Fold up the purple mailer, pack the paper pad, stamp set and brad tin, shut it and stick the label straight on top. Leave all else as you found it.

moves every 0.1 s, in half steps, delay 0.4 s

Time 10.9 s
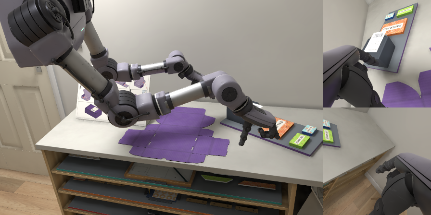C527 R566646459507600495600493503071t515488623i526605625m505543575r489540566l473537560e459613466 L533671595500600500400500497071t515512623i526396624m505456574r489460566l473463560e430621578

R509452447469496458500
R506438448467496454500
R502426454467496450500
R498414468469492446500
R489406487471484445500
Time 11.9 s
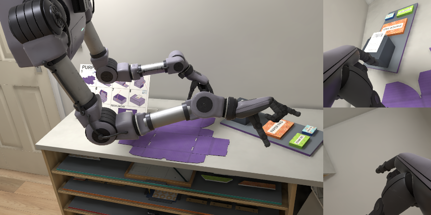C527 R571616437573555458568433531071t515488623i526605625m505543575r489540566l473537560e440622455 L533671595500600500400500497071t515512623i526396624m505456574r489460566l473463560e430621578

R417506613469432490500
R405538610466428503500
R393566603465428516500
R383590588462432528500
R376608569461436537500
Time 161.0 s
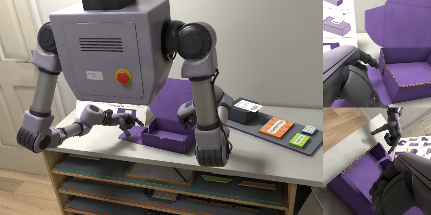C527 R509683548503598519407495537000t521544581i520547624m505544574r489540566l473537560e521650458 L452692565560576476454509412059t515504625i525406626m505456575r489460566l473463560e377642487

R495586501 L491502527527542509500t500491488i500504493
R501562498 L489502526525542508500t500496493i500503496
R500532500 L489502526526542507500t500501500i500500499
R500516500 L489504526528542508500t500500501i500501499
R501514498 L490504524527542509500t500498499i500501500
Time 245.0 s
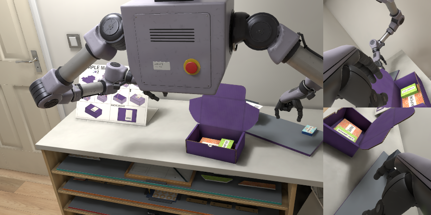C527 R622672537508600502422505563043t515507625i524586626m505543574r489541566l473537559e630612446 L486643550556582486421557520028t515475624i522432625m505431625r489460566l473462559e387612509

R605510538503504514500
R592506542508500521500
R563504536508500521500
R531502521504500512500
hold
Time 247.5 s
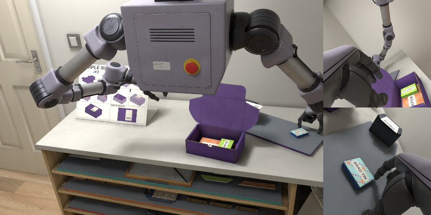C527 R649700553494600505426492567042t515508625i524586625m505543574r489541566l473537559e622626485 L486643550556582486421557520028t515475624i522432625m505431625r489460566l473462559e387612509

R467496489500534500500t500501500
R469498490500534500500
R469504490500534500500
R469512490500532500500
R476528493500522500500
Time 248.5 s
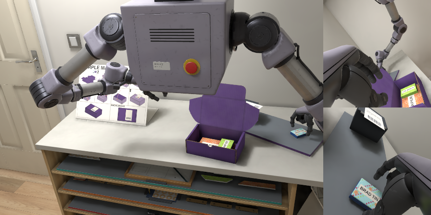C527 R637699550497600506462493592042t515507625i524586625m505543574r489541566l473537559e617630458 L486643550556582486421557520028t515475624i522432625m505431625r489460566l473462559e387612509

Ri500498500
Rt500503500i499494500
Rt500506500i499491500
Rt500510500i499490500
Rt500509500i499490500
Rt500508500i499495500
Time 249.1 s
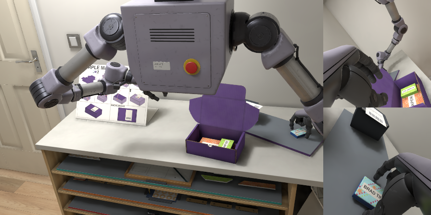C527 R637700549497600507462493592041t515507625i524583625m505543574r489541566l473537559e616631458 L486643550556582486421557520028t515475624i522432625m505431625r489460566l473462559e387612509

Rt500496500i500499500
Rt501503499i500494499l500500499
Rt501510498i499487497m500500497r500500497l500500498
Rt501516498i499484496l500500497
Rt501515498m500500497r500500497
Rt502518497i498483496m500500497r500500497l500500498
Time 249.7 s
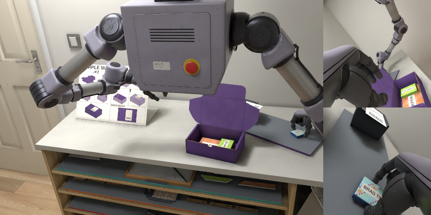C527 R637700549497600507462493592029t515514625i523573626m505543574r489541566l473537559e616631458 L486643550556582486421557520028t515475624i522432625m505431625r489460566l473462559e387612509

Rm500500497l500500498
Rt503518497m500500497r500500497l500500498
Ri499482495m500500497r500501497l500500498
hold
Rt504518497m500500497r500501498l500501498
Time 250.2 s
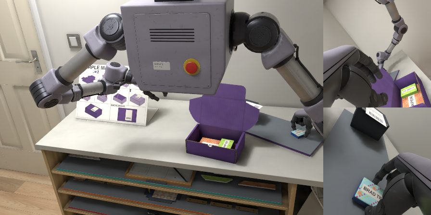C527 R637700549497600507462493592026t513516624i523570625m505543569r489541561l473537556e616631458 L486643550556582486421557520028t515475624i522432625m505431625r489460566l473462559e387612509

hold
Rm500501498r500501498
hold
R500496500m500501499r500501499l500501499
R502476501
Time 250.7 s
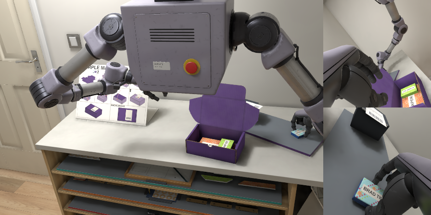C527 R637700549497600507462493592026t514516624i523570626m505543564r488542557l473538552e616631458 L486643550556582486421557520028t515475624i522432625m505431625r489460566l473462559e387612509

R495452497
R469436479500496500500
R434434458500490500500
R412448441501482503500
R402464433501476503500
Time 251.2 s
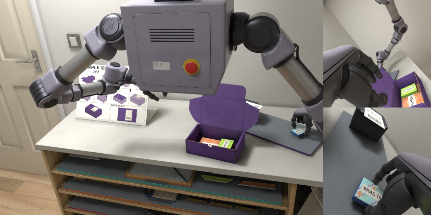C527 R637695549498600507462493592026t514516624i523570626m505544563r488543556l472539551e618628456 L486643550556582486421557520028t515475624i522432625m505431625r489460566l473462559e387612509

R403476432501474503500
R402482431502472504500
R398484433502470504500
R393486442502470504500
R389488463502470504500
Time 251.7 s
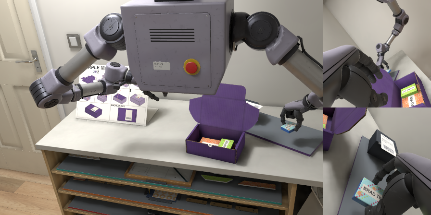C527 R615683535497600507448492585026t514516624i523570626m505544563r488543556l472539551e623614437 L486643550556582486421557520028t515475624i522432625m505431625r489460566l473462559e387612509

R383490480502472504500
R383492504502476504500
R384496525501478503500
R386500545501480503500
R387502555501480505500
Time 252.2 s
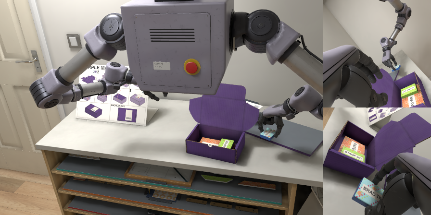C527 R586679522493599508428489568026t514516624i523570626m505544563r488543556l472539551e617614428 L486643550556582486421557520028t515475624i522432625m505431625r489460566l473462559e387612509

R389500559501482505500
R389500559501482503500
R389500559501484503500
R394500555502484504500
R434498535501490503500
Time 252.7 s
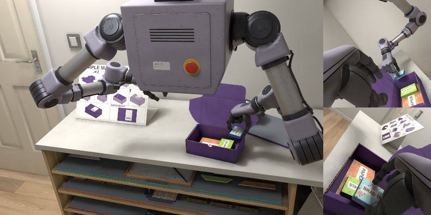C527 R556679532489599508417486554026t514516624i523570626m505544563r488543556l472539551e581641439 L486643550556582486420557520028t515475624i522432625m505431625r489460566l473462559e387612509

hold
R502500501
Rt505518497l500501499
R497506501
R493536503
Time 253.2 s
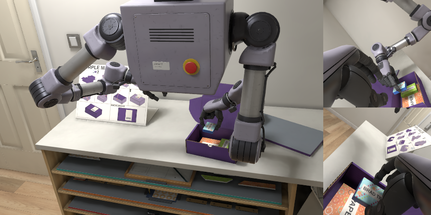C527 R536679542487599507412485545026t514516624i523570626m505544563r488543556l472539551e551647454 L486643550556582486421557520028t515475624i522432625m505431625r489460566l473462559e387612509

R490568505498500499500
R488582504498500496500
R492574505499500495500
R497554501499500495500t502518497
R499534502
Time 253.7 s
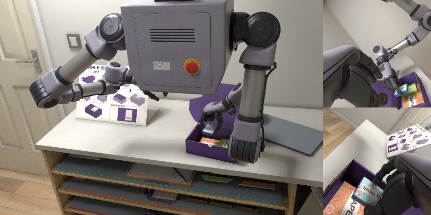C527 R535687542487599506412485545027t516516624i523570626m505544563r488543556l472540550e550647455 L486643550556582486421557520028t515475624i522432625m505431625r489460566l473462559e387612509

R500516500
hold
hold
hold
Lt500504501i501494501m500504498
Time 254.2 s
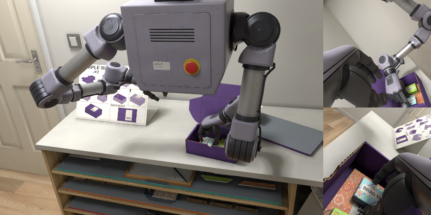C527 R534699543490599505412488545027t515516624i523570626m505544563r488543556l472540550e549647456 L486643550556582486421557520028t515475624i522432625m505431625r489460566l473462559e387612509

Lt500515502i502483502m500516486
Lt500528501i503474501m500523469
Lt500530498i503472498m500518459
Lt500522497i502481497m500507468
Lm500502485
Lm500501494
Lm500500497
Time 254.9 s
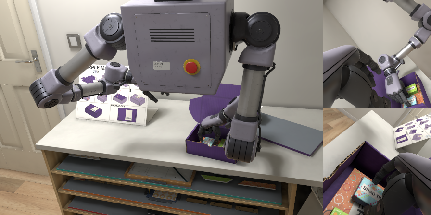C527 R534699543490599505412489545026t515516624i523570626m505544563r488543556l472540550e549647456 L486643550556582486421557520050t515496626i525409627m505453600r489460566l473462559e387612509

R500500500t501518497
hold
hold
hold
Rt503515498i499485496 Lt500495501i500501500
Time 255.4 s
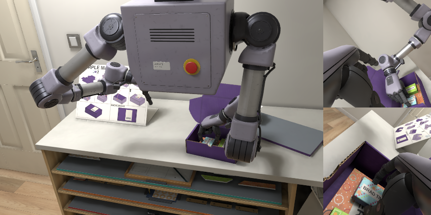C527 R534699543490599505412489545026t515516624i523570626m505544563r488543556l472540550e548647456 L486643550556582486421557520071t515512623i526395625m505457575r489460566l473462559e387612509

Rt501506500i499494499 Lt500491501i500504501
Rt500499500i500501500 Lt500489501i499507501
Lt500490500i499509500
Rt500499500 Lt500490500i499510500
Rt500499500i500500499 Lt500490500i499510500
Rt500497500i500502500 Lt500489500i499510500
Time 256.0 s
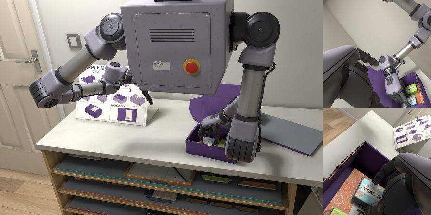C527 R534699543490599505412489545027t514516624i523571626m505544563r488543556l472540550e549647456 L486643550556582486421557520065t515507624i526397625m505456575r489460566l473462559e387612509

Rt501494500i501507500m500499502r500499502l500499502 Lt500489500i499510500
Rt501492500i501509500m500499506r500498506l500499504 Lt500496500i499510500
Rt501492500m500498507r500497507l500499504 Lt500498500i500505500
Rt501494500i500502500m500500506r500498506l500499505 Lt500499500i500505500
Rm500501505r500499504l500499504 Li500504500
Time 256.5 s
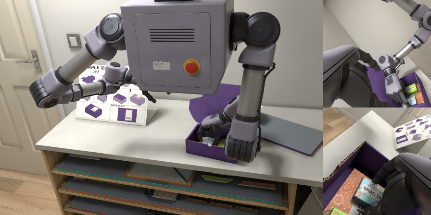C527 R534699543490599505412489545030t514514624i523574626m505544563r488543556l472540550e549647456 L486643550556582486421557520038t515488624i524415626m505456575r489460566l473462559e387612509

Rm500501504r500500503l500499504 Lt500497500
Lt500495499i500506499m500500499
Rt501499500 Lt499500500i500501500
Lt499500500i500499500
Lt500501500
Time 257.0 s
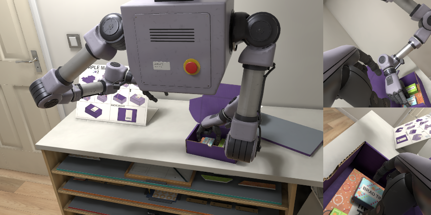C527 R534699543490599505412489545040t515507624i524581625m505543572r489540565l473538557e549647456 L486643550556582486421557520028t515484624i523425626m505456575r489460566l473462559e387612509

Rt500501500 Lm500500501
hold
hold
Rt500501500
hold
Rt500502500
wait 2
Rt500502500
L499500502
R498492499t500503501 L503500518503502502500
R498482499 L509500538508504502500
R501476503t500501500 L514500551510506503500
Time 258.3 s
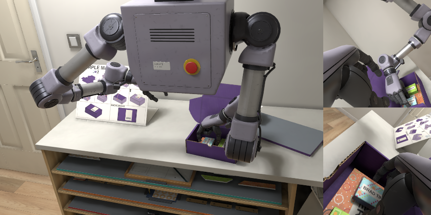C527 R534699543490599505412489545040t515508624i524581626m505544574r489540566l473538559e549647456 L486643550556582486421557520026t515482624i523426625m505456575r489460566l473462559e387612509

R502472501 L514502553511506505500
R502452501t500501499 L514502553511504505500
R504432498t500501500 L513500552510504503500
R513420494502498501500 L514500553511506505500
R528420489505496503500 L514500553511506505500
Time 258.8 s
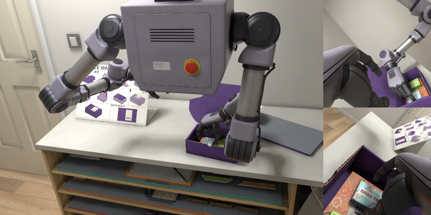C527 R534694543490599505412489545037t515510625i524581626m505544574r489540566l473538559e548646455 L489644560553584490420554527026t515482624i523426625m505456575r489460566l473462559e395622514

R544426482509494505500 L515502552511504505500
R558430474510494506500 L514502553511504505500
R569436474512492507500 L513502552511506505500
R578442475514490508500 L514502551511506505500
R584448481515488507500 L514500551511506505500
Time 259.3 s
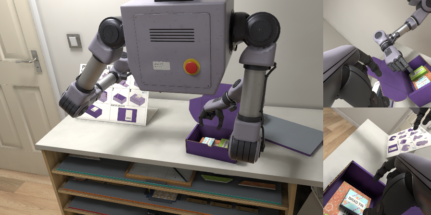C527 R539675541488599509411485543036t515511625i524581626m505544574r489540566l473538559e556647454 L492644574550587496420548535026t515482624i523426625m505456575r489460566l473462559e408632525

R589452484515486507500 L514500553511506505500
R594456492515486507500 L513502555511504505500
R596462495516484505500 L514502553511504505500
R599466499514484504500 L514502551511504505500
R597468503515484502500 L511500551511506505500
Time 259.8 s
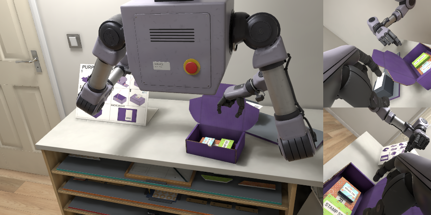C527 R559659535481596520408475531036t515511625i524581626m505544574r489540566l473538559e595639446 L495644588547588502420541544026t515482624i523426625m505456575r489460566l473462559e420636537

R568480504511490502500 L509500536
R531492503
hold
hold
hold
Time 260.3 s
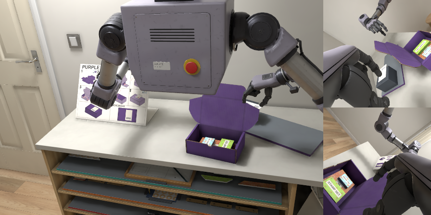C527 R582650536474592528406469515036t515511625i524581626m505544574r489540566l473538559e623619444 L498645601544589508421535551026t515482624i523426625m505456575r489460566l473462559e430636547

hold
B497500498
B487499492
B472498482
L499502495500500500500 B457498473
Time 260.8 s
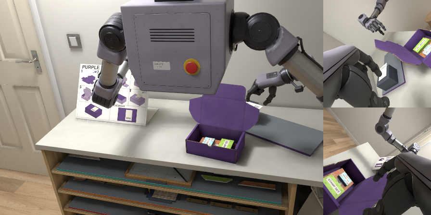C527 R583650536474592529406469515036t515511625i524581626m505544574r489540566l473538559e623619444 L498645602544589508421534551026t515482624i523426625m505456575r489460566l473462559e430636547

B448498467
B446498466
B451498469
B464498477
B480499486
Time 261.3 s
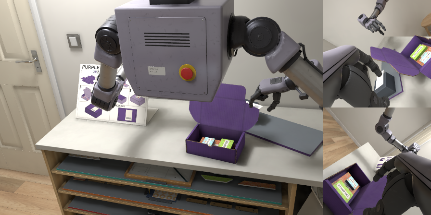C527 R582650515476592530407469522036t515511625i524581626m505544574r489540566l473538559e616619421 L502645587544589505425534556026t515482624i523426625m505456575r489460566l473462559e430636537

hold
hold
hold
hold
hold
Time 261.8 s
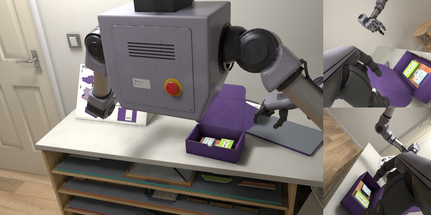C527 R579650493479592532409469529036t515511625i524581626m505544574r489540566l473538559e606619397 L505645571545589502429534562026t515482624i523426625m505456575r489460566l473462559e429636527

hold
R511498544505496499500i500498500 L517504506505504496500
R520496590514490497500t500504500i500495500 L533510511510506495500
R524494615516488496500 L539512517511508493500
R522494614516486496500t500504500i500496500 L540514515511508493500
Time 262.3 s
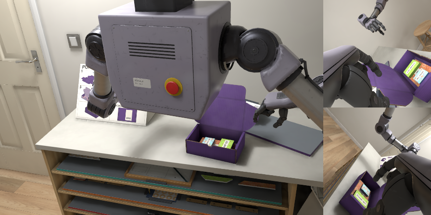C527 R579650494479592532409469529036t515511625i524581626m505544574r489540566l473538559e606619398 L505645572545589502429534562026t515482624i523426625m505456575r489460566l473462559e429636527

R519498607515488498500t500503500 L540514511511508493500
R515500605516488496500t500503500 L538516511511508493500
R509508601515488495500t500506499i499493499m500500499r500500499 L538518511510510492500
R501516599515488495500t500501500i500499500m500500501r500500501 L537522508510510492500
R490526593516490496500t499500500 L535524507510510492500
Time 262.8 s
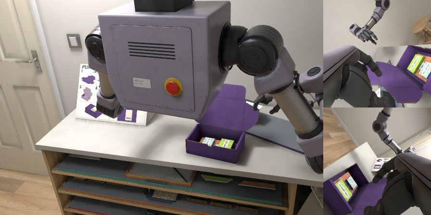C527 R584649521476588542406468514029t515516625i523575626m505544574r489540566l473538559e596638431 L515648575550586507436532570026t515482624i523426625m505456575r489460566l473462559e440638528

R484528579515490498500t500499500m500500501r500500501 L532526505507508492500
R488520547508494498500 L520516503
L506506501503502499500
L500500500
L501500498500500500500
